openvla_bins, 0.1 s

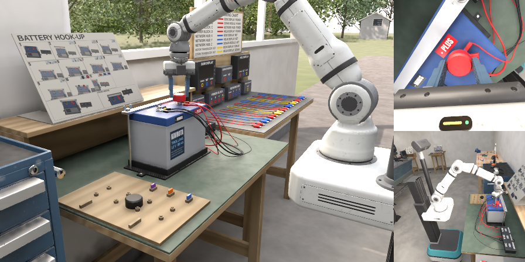R -67 -140 1264, -2 95 30, 97 -6 24, 48. Base. Camera 487, 1 -96 -30

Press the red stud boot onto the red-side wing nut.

128 128 128 128 128 128 139 128 128 128
